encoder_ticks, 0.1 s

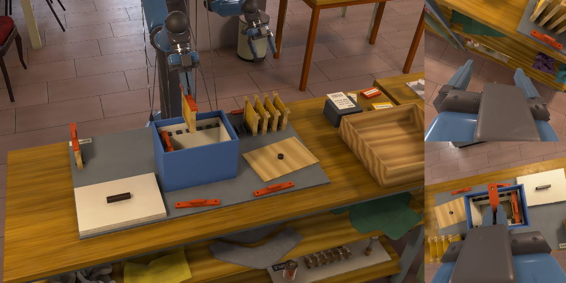R joints 15 48 84 0 -96 0, 743 -392 349, 57 -15 -81, -25 -97 0, 11. L joints 0 -28 142 0 -74 0, 392 216 142, 64 0 -77, 0 -100 0, 94. Torso joints 692. Base. Camera 1831 -1006 1200, -64 42 -65, 53 85 2
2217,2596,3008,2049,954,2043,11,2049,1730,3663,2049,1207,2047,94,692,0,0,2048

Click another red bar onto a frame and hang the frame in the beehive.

2260,2618,2933,2073,1009,2009,0,2050,1730,3662,2049,1207,2046,94,692,0,0,2048
